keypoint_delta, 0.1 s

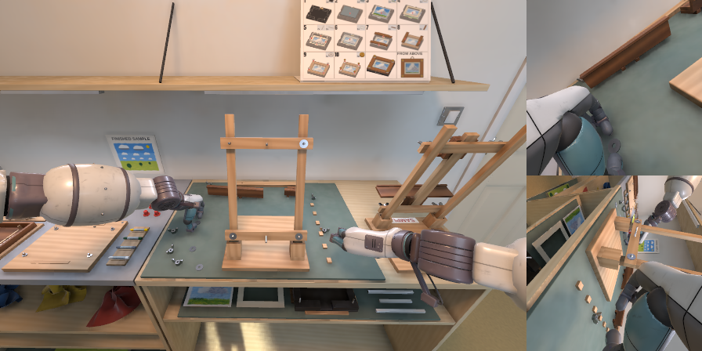R 272 486 459, 17 61 77, -97 -1 23, 20, tips 24 30 133, 25 86 135, 9 54 93. L -265 585 632, 0 100 0, -11 0 -99, 19, tips 24 -31 133, 25 -85 135, 9 -55 93. Base. Head 0 30. Camera 1443, 0 50 87, 100 0 0

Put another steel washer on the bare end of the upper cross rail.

R500500500t500500500i500500500m500500499 L500501500500500505499500494t500496500i500504501m500500500 B500500500
